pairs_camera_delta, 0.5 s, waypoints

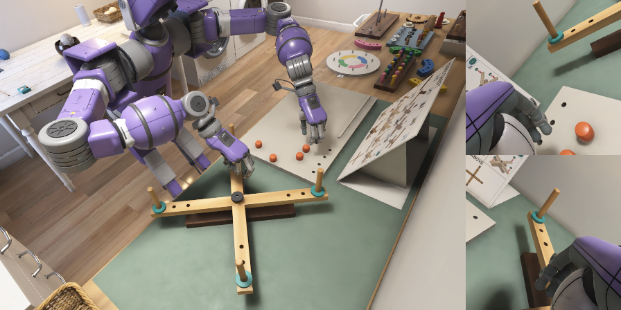R 14 40 830, 10 71 69, 83 32 -45, 38, tips 15 21 124, 24 73 125, 6 73 125, -10 40 66. L 253 -63 966, 10 71 69, -38 -62 69, 38, tips 15 -20 124, 24 -73 125, 6 -73 125, -10 -40 66. Base. Camera 736, -10 -71 -70

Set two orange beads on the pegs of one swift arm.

R: position x=+114 y=-62 z=+119 rotation rx=-0.5 ry=-3.7 rz=-4.0 grip=+1 thumb thumb_x=+0 thumb_y=+0 thumb_z=+0 index index_x=+0 index_y=+1 index_z=+0 middle middle_x=+0 middle_y=-1 middle_z=+0 ring ring_x=+0 ring_y=+0 ring_z=-1 | L: position x=-2 y=+6 z=+5 rotation rx=-0.1 ry=+0.0 rz=+0.0 grip=+1 thumb thumb_x=+0 thumb_y=+0 thumb_z=+0 index index_x=+0 index_y=+0 index_z=+0 middle middle_x=+0 middle_y=+0 middle_z=+0 ring ring_x=+0 ring_y=+0 ring_z=+1 | base forward=+0 left=+0 turn_left=+0.0
